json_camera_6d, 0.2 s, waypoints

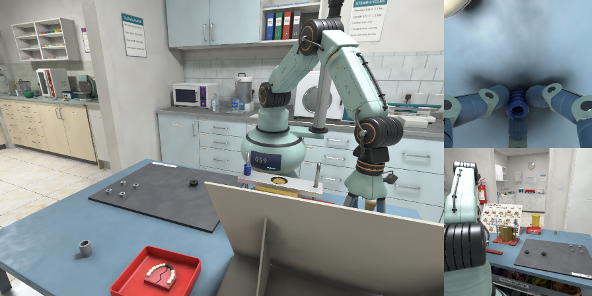R 372 200 618, 0 95 32, -22 31 -92, 19, tips 0 -18 146, 15 9 146, -15 9 146. Base. Camera 1262, 0 -95 -32
{"arm": {"position": [0.372, 0.200, 0.618], "rotation": [0.976, 0.074, -0.206, -0.219, 0.313, -0.924], "gripper": 0.019, "thumb": [0.000, -0.018, 0.146], "index": [0.015, 0.009, 0.146], "middle": [-0.015, 0.009, 0.146]}, "base": [0.000, 0.000, 0.000]}

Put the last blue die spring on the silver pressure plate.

{"arm": {"position": [0.372, 0.200, 0.618], "rotation": [0.976, 0.074, -0.206, -0.219, 0.313, -0.924], "gripper": 0.012, "thumb": [0.000, -0.014, 0.146], "index": [0.012, 0.007, 0.146], "middle": [-0.012, 0.007, 0.146]}, "base": [0.000, 0.000, 0.000]}
